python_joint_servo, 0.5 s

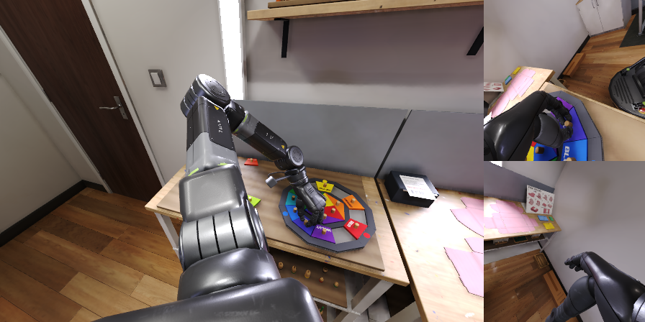R joints 20 128 27 91 125 -90 17, 313 -386 552, 0 0 -100, 100 0 0, 96, tips 15 -12 123, 21 106 124, 4 106 125, -13 107 122, -28 104 102. L joints 13 108 -49 111 -27 36 85, 289 417 50, 1 -4 -100, -49 87 -4, 8, tips 15 -34 124, 24 -57 126, 7 -57 126, -9 -41 63, -21 -39 57. Torso joints 275. Base. Head 79 36. Camera 33 87 581, 12 80 -59, 98 -19 -5
right.servo_j([0.344, 2.235, 0.465, 1.596, 2.187, -1.573, 0.301])
right.gripper.move(0.096)
right.move_thumb(0.015, -0.012, 0.123)
right.move_index(0.021, 0.106, 0.124)
right.move_middle(0.004, 0.106, 0.125)
right.move_ring(-0.013, 0.107, 0.122)
right.move_little(-0.028, 0.104, 0.102)
left.servo_j([0.223, 1.884, -0.856, 1.934, -0.474, 0.635, 1.480])
left.gripper.move(0.008)
left.move_thumb(0.015, -0.034, 0.124)
left.move_index(0.024, -0.057, 0.126)
left.move_middle(0.007, -0.057, 0.126)
left.move_ring(-0.009, -0.041, 0.063)
left.move_little(-0.021, -0.039, 0.057)
torso.move(0.275)
base.move(0.000, 0.000, 0.000)
head.move(1.381, 0.622)

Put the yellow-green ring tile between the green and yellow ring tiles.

right.servo_j([0.346, 2.235, 0.465, 1.597, 2.188, -1.574, 0.302])
left.servo_j([0.402, 2.048, -1.102, 1.964, -0.292, 0.676, 1.330])
left.gripper.move(0.027)
left.move_thumb(0.015, -0.026, 0.124)
left.move_index(0.024, -0.067, 0.126)
left.move_middle(0.007, -0.067, 0.126)
left.move_ring(-0.009, -0.041, 0.065)
left.move_little(-0.021, -0.039, 0.059)
